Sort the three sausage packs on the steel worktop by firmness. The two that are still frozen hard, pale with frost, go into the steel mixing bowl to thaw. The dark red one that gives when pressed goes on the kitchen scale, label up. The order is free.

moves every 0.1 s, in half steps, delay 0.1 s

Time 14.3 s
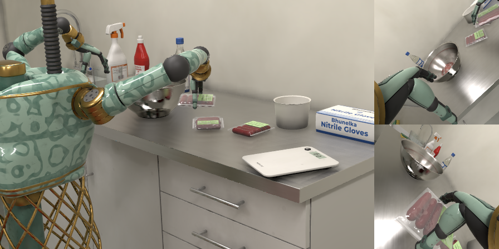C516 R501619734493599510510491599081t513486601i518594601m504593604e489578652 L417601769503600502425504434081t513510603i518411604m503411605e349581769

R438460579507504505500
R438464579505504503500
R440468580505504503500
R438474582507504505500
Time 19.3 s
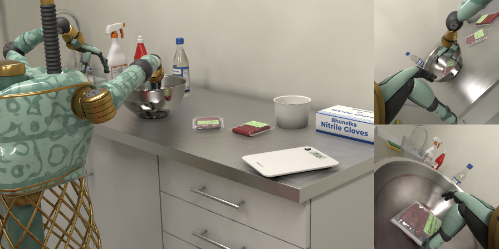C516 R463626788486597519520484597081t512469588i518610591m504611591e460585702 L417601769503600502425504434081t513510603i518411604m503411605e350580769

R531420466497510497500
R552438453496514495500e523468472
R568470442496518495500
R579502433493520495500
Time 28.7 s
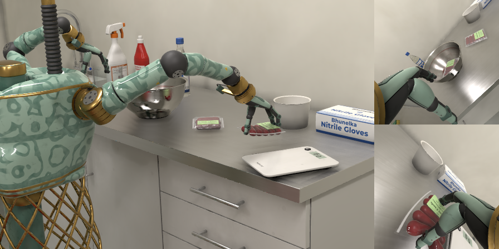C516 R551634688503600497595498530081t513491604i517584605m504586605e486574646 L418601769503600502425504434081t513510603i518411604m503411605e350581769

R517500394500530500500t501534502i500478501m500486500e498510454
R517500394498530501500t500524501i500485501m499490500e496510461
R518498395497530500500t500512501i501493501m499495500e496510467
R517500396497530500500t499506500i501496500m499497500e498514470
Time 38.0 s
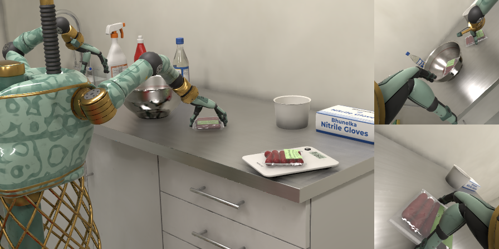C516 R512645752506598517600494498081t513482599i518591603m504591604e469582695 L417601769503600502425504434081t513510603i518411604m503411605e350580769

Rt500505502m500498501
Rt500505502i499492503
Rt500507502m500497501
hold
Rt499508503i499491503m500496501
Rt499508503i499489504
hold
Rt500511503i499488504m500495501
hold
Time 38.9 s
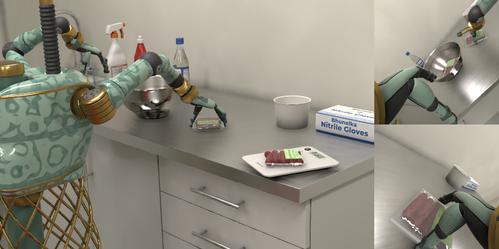C516 R512645752505598517600495498081t513484601i518592603m504591604e469582695 L417601769503600502425504434081t513510603i518411604m503411605e350580769

Rt499512503i499485504m500493501
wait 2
Re510512497
hold
Re518518493
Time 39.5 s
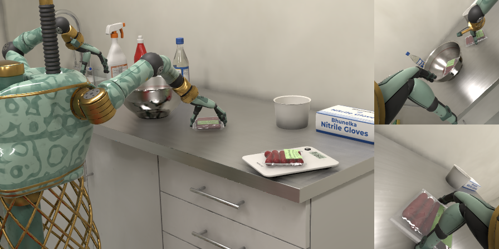C516 R512645752505598517600495498081t513483600i518591603m504590604e470582694 L417601769503600502425504434081t513510603i518411604m503411605e350580769

Re521522490
R500494494
R500476494501498502500
R503450492
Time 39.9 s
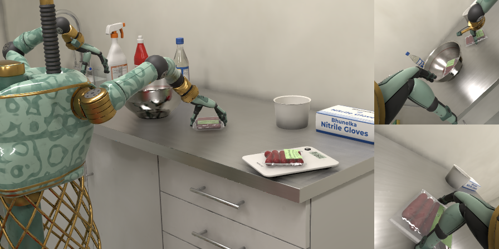C516 R512643752505598517600495498081t513483600i518590604m504590604e474583691 L418601770503600502425503434081t513510603i518411604m503411605e350580769

R505426488502496499500
R499410490502494499500e500470482
R489402499503494500500t498510502i499494501m502491501e494476490
R469414516506488498500
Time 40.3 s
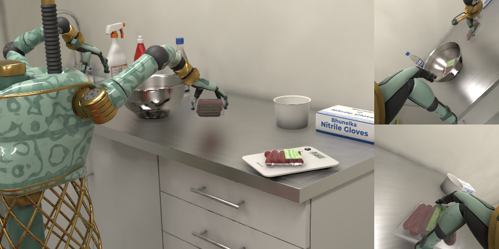C516 R512624751504598519600495502081t513484601i519584606m503591604e473575687 L417601769503600502425504434081t513510603i518411604m503411605e350580769

R447432537507478496500
R435444550510472497500
R431448551512470498500
R429460553512468498500
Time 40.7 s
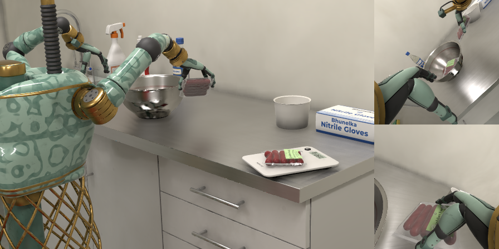C516 R499611762503597526597492521081t512485601i519585606m503591604e467569689 L417601770503600502425504434081t513510603i518411604m503411605e350581769

R426472555513466500500
R423482558514466501500t501513503i499492502m501492502e481516527
R423488558514466501500t502512503i500495500m499496501e483526530
R427500557513468500500e480530532
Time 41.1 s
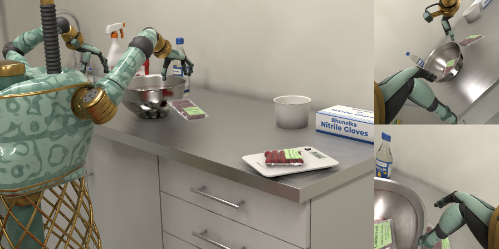C516 R482606776495594535589488544068t512498604i517574608m504582606e462571693 L417601769503600502425504434081t513510603i518411604m503411605e350580769

R452508536508478501500t501493500i500508497m499497499
R482506510t500497499i500507497m500497499
Rt500501499i500504498m500496499
R501500492t500504500i500498500m500495500
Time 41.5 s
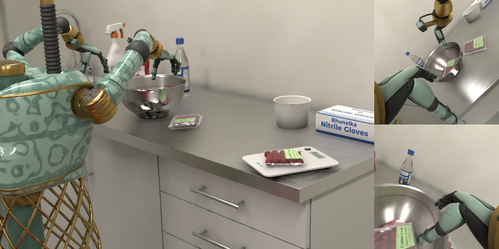C516 R476607782491592537584487552068t513498605i517579605m503579605e461573696 L417601769503600502425504434081t513510603i518411604m503411605e350580769

Rt500504500i500494500m500495500
Rt500505500m500495500
Rt500504500m500495500
Rt500504500i500495500m500495500
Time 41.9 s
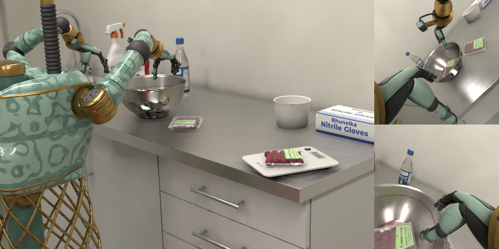C516 R476607782491592537584487552058t513503605i517573605m503573605e461573696 L417601769503600502425504434081t513510603i518411604m503411605e350580769

Rt500504500i500495500m500495500
Rt500504500i500495500m500495500
Rt500504500i500495500m500495500
Rt500504500i500495500m500495500
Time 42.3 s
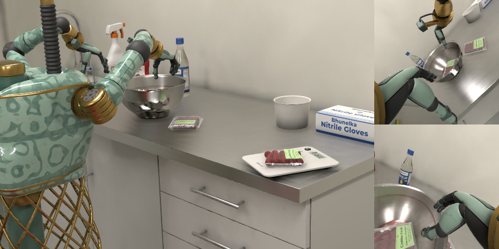C516 R476607782491592537584487552047t513507605i517568605m503567605e461573696 L417601769503600502425504434081t513510603i518411604m503411605e350580769

Rt500504500i500495500m500495500
Rt500504500i500495500m500495500
Rt500505500i500495500m500495500
Ri500495500m500495500
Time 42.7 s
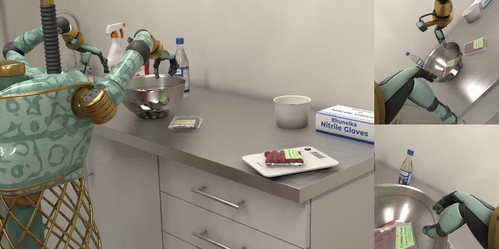C516 R476607782491592537584487552038t513511605i517562605m503561605e461573696 L417601769503600502425504434081t513510603i518411604m503411605e350580769

Rt500505500i500495500m500495500
Rt500505500i500495500m500495500
Rt500505500i500495500m500495500
Rt500505500i500495500m500495500
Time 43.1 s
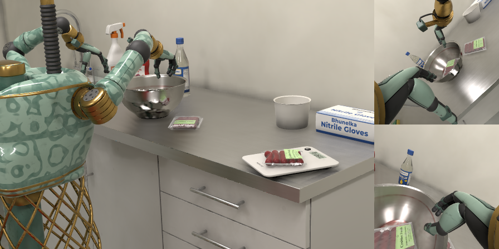C516 R476607782491592537584487552026t513517605i517556605m503555605e461573696 L417601769503600502425504434081t513510603i518411604m503411605e350580769

Rt500505500i500495500m500495500
Rt500506500i500495500m500495500
Rt500506500i500495500m500495500
Rt500506500i500495500m500495500
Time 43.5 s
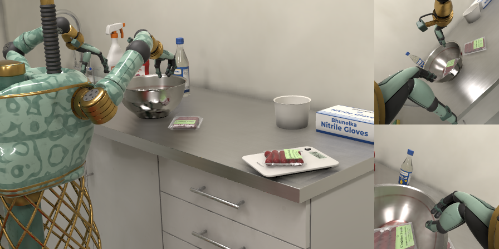C516 R476607782491592537584487552015t513523605i517550605m503549605e461573696 L417601769503600502425504434081t513510603i518411604m503411605e350580769

Rt500506500i500494500m500495500
Rt500506500i500494500m500495500
Rt500506500i500495500m500496500
R502500490500504500500t499497500i500505500m500509500
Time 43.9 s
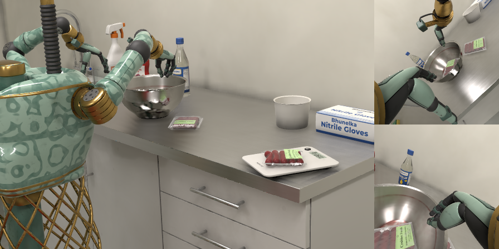C516 R476607782491592537584487552001t513530605i517544606m503543606e461573696 L417601769503600502425504434081t513510603i518411604m503411605e350580769

R510504475497516500500t499487500i500518500m500517500
R520506462492526499500t500478500i500527500m500526500
R526508454489532499500t500473500i500527499m500526500
R525510452490534501500t500472499i500530498m500527500
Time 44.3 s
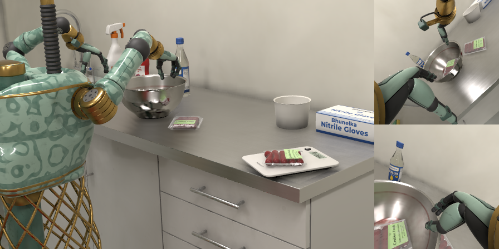C516 R480608775498594533592489537042t513512605i517567607m503567606e460571694 L417601769503600502425504434081t513510603i518411604m503411605e350580769

R527510451490536501500t500473495i500528494m500524498
R528510453488536502500t500476492i500528489m500525493
R528512453490536503500t500479489i500519488m500522490
R528518453490536503500t499486491i501514490m500516491
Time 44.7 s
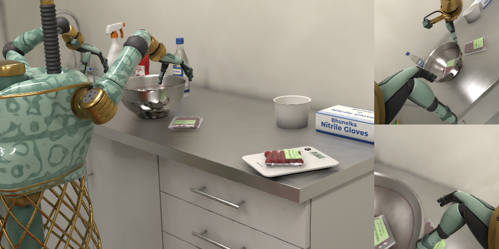C516 R487610766504596526599493512081t513481599i517599600m503597600e460570694 L417601769503600502425504434081t513510603i518411604m503411605e350580769

R526532454490534503500t499492495
R525550458490532503500t500497498i500503498
R518574466493526504500e516536515
R510588478494516502500e519544516
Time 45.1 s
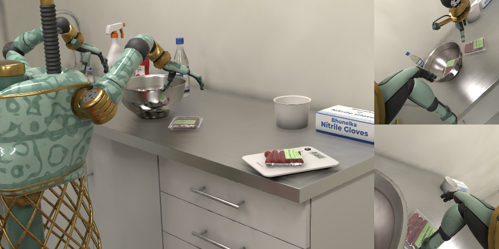C516 R492621758507598518599496488081t512474594i518606594m503606595e462573695 L417601769503600502425504434081t513510603i518411604m503411605e350580769

R505576485i500499500
R502554490500502500500
R499526493
hold
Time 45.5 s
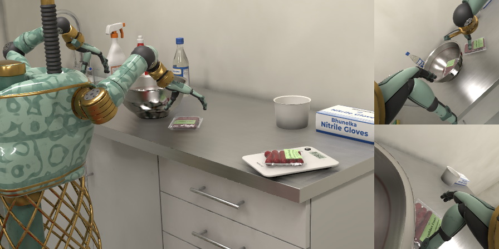C516 R493634756507598517599496485081t513473594i518604594m503606595e464578697 L417601769503600502425504434081t513510603i518411604m503411605e350580769

hold
hold
R500516497t500501500m500499500
R500532497t500504502i500498501m500498501
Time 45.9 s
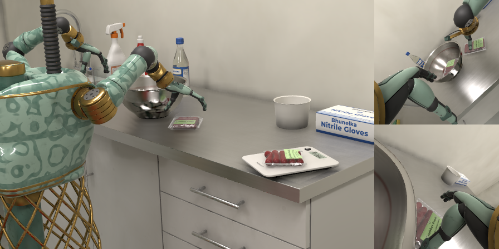C516 R493634756507598517599496485081t513473594i518605594m503606595e464578697 L417601769503600502425504434081t513510603i518411604m503411605e350580769

R497540497t500502501
R497542497t500503502
R499534496t500507504i500495503m500497501
R499526496t500512506i500493504m500496502
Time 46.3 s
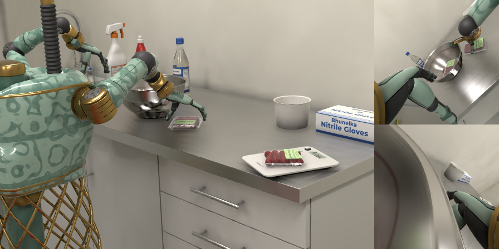C516 R493644756507598517599496485081t513477596i518602595m503603596e464582699 L417601769503600502425504434081t513510603i518411604m503411605e350580769

R498514494t500498499i500501500m500500501
hold
Rt500492496
hold
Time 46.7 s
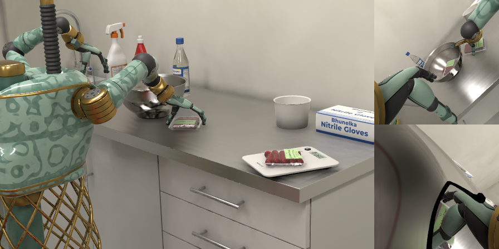C516 R493645756506598517599496485081t513478596i518602596m503603597e464583699 L417601769503600502425504434081t513510603i518411604m503411605e350580769

Rt500502501i500496503m500495503
Rt500505503
Ri500495504m500495504
Ri500495503m500495503
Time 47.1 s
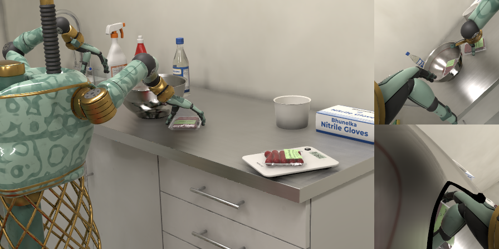C516 R493645756506598517599497485081t513479598i518599599m503599600e464583699 L417601769503600502425504434081t513510603i518411604m503411605e350580769

Rt500502501i500494503m500495503
Ri500493504m500494503
Rt500503501i500499500m500495503
Rt500503502m500494503
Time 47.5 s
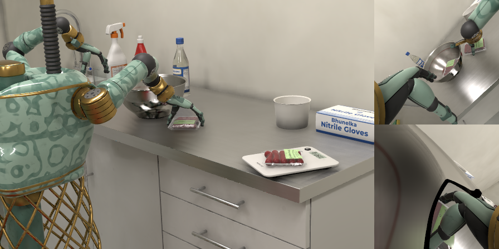C516 R493645756506598517599496485081t513482599i518594602m503595603e464583699 L417601769503600502425504434081t513510603i518411604m503411605e350580769

Rt500501501m500493502
Rt500498499m500492502
Ri500502499
hold
Ri500502499
hold
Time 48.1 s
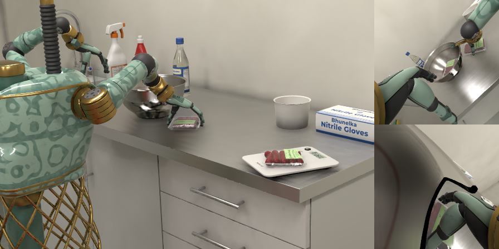C516 R493645756507598517599495485081t513481598i518597600m504593604e464583699 L417601769503600502425504434081t513510603i518411604m503411605e350580769

hold
Rm500498500
Rt500506502i500497501m500496500
Rt500512504i500493503m500494501
Rt500515505i500491504m500492502
Rm500491502
Ri500492502m500490502
Rt500512503i500492502m500489502
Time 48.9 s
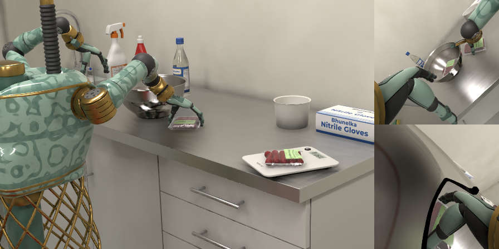C516 R493645756507598517599496485081t513486601i518594601m504593604e464583699 L417601769503600502425504434081t513510603i518411604m503411605e350580769

hold
Ri499492503
hold
R500502497
R502490496
R503472492
R509450482
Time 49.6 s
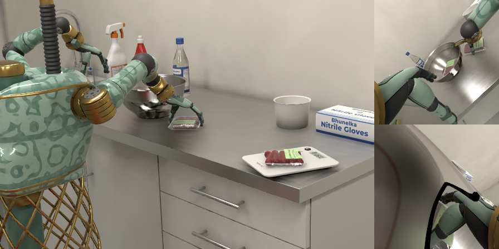C516 R493644756507598517599496485081t513487601i517594601m503593604e464583699 L417601769503600502425504434081t513510603i518411604m503411605e350580769

R517432470500500500500
R523422459t498511502i500493502m501488502e520458462
R526416457502496499500e522460455
R518410469503484497500e515458453
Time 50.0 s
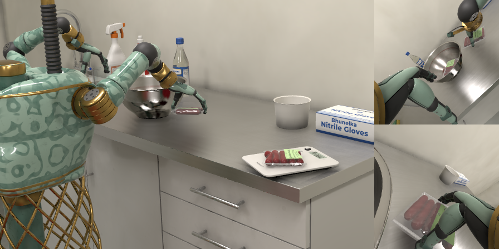C516 R496631751506598517599496485081t513487601i517593602m503593604e467573692 L417601769503600502425504434081t513510603i518411604m503411605e350580769

R504408489507474496500
R482420518510468497500
R461434541510468497500
R449452557510468497500
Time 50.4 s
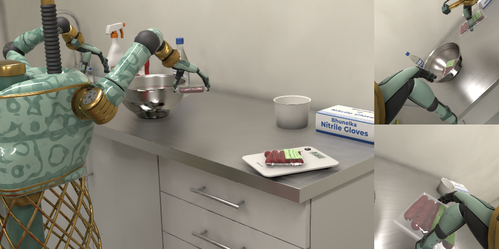C516 R496610751505597524600494506081t513487601i518593601m503593604e467563683 L417601769503600502425504434081t513510603i518411604m503411605e350581769

R445470565510468497500t498510502m501487502
R442482568512466498500
R442490568512466498500e483528538
R442496568510468499500e481538542
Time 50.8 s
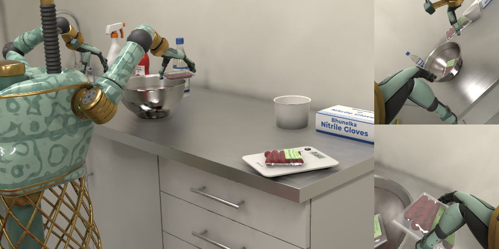C516 R485604765501595530596491527081t513487601i518593601m503593604e463565688 L417601770503600502425504434081t513510603i518411604m503411605e350580769

R442502568511468501500
R442514568513466502500
R444526564513468502500
R453544550511472501500
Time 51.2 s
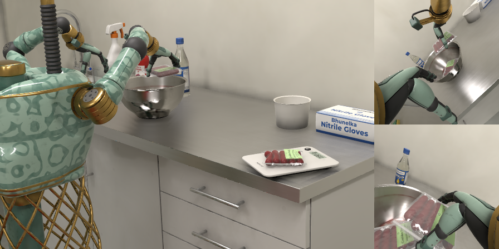C516 R472604782492593536586488549081t512487601i518593602m503593604e458572697 L417601769503600502425504434081t513510603i518411604m503411605e350580769

R467558536508478501500
R480554520506488500500
R488540508
R493520498
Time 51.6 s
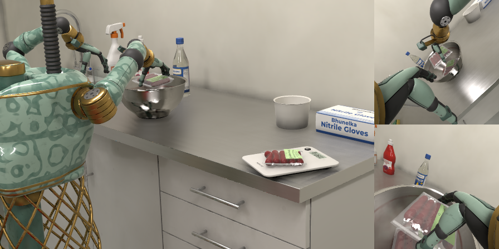C516 R464615792485591540577485562081t512487601i518592602m503593604e455581702 L417601769503600502425504434081t513510603i518411604m503411605e350580769

R496506493
hold
hold
hold
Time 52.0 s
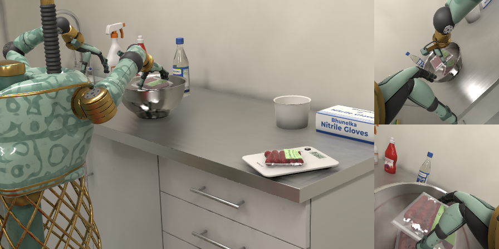C516 R464618793485590540577485562081t512487601i518592602m503593604e454582703 L417601769503600502425504434081t513510603i518411604m503411605e350580769

hold
R499500490
Rt498509502m501486502
R499500490
hold
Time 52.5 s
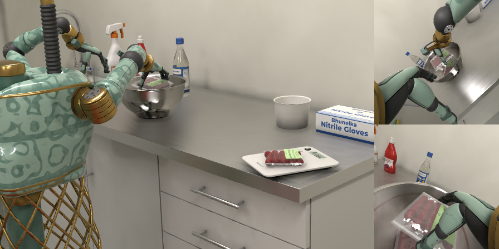C516 R464618792485590540577485562081t512486601i518592602m504593604e455582703 L417601769503600502425504434081t513510603i518411604m503411605e350580769

R498500491
hold
R498510491
R498530491
R499544493
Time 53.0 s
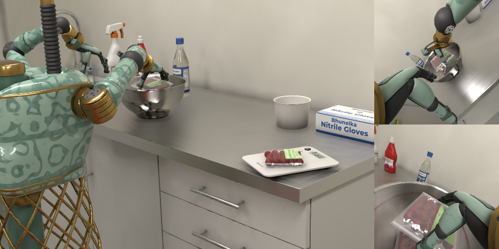C516 R464619792485590540577485562081t512486601i518592602m504592604e455582703 L417601769503600502425504434081t513510603i518411604m503411605e350580769

R499552493
R499552493
R499540493e504530507
R498524491t500505501i500497501m500494501
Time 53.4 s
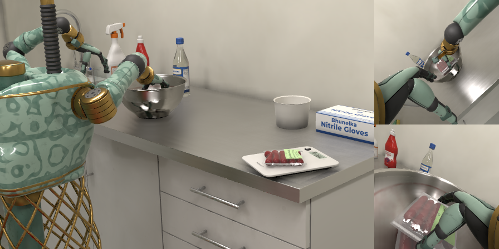C516 R464631792485590540577485562081t512486601i518592602m504592604e456587704 L417601769503600502425504434081t513510603i518411604m503411605e350580769

Rt499500500i500501500m500500501
R499502493t499498499i500503499m500501499
R499500493500500500500t499496498i500504498m500502498
Rt499496498i500504497m500503497
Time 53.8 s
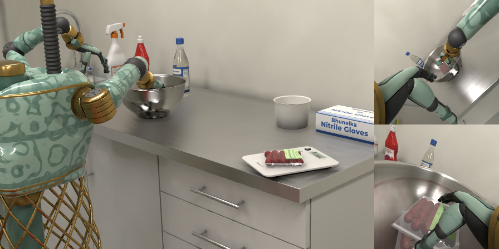C516 R464633792485590540577485562081t513485601i518593601m503595604e457587704 L417601769503600502425504434081t513510603i518411604m503411605e350580769

Rt500494496i500509494m500510492
Rt500492496
Rt500494496
hold
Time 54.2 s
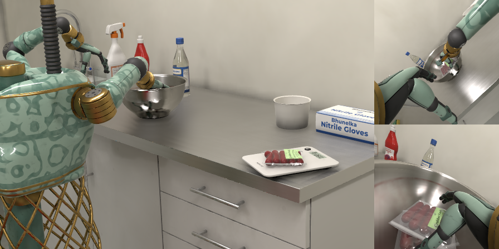C516 R464633792485590540577486562081t512477597i518602596m503603597e457587704 L417601769503600502425504434081t513510603i518411604m503411605e350580769

hold
Rt501499499i500501500
Rm500499501
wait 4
R499500496
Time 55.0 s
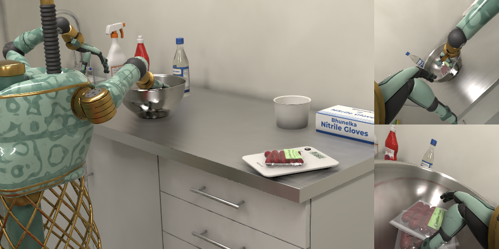C516 R464633792485590540577485562081t513475594i518604595m503604596e457587704 L417601769503600502425504434081t513510603i518411604m503411605e350580769

hold
hold
hold
R498480491
R498458488
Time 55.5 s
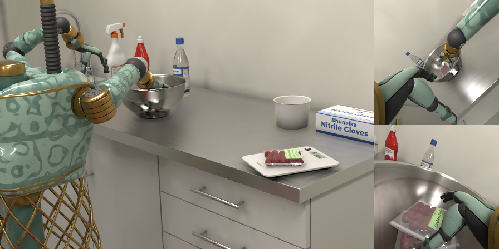C516 R464633792485590540577486562081t513475594i518604595m503604597e456588704 L417601769503600502425504434081t513510603i518411604m503411605e350580769

R497440479
R494426468
R491420455
R490418448
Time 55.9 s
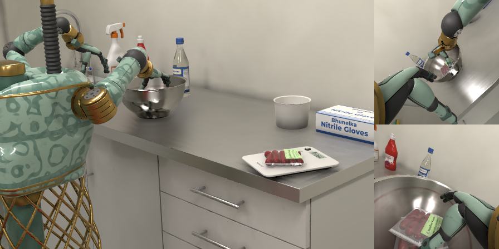C516 R463620789485590540577485562081t513475594i518604595m503604597e458579700 L417601769503600502425504434081t513510603i518411604m503411605e350580769

R490420445e516452460
R490426448
R492440457
R494454468
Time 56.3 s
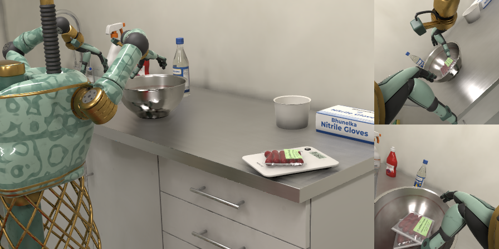C516 R461603779485590540577485562081t513475594i518604595m503604597e460566690 L417601769503600502425504434081t513510603i518411604m503411605e350580769

R497476481
hold
hold
hold
